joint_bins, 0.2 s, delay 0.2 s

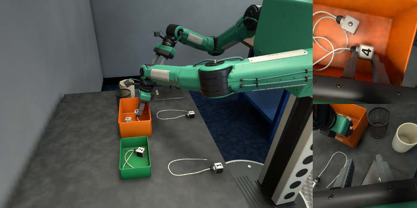R joints 1 55 6 124 -115 74 -4, 528 -376 202, 56 33 -76, 51 -86 0, 44. L joints 76 -18 -104 48 -109 68 68, 643 -225 50, 27 -2 -96, -9 -100 0, 27. Torso joints 686. Camera 722 623 636, -16 -82 -54, -98 20 -2

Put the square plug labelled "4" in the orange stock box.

128 128 128 128 128 128 128 102 128 128 128 128 128 128 128 102 128
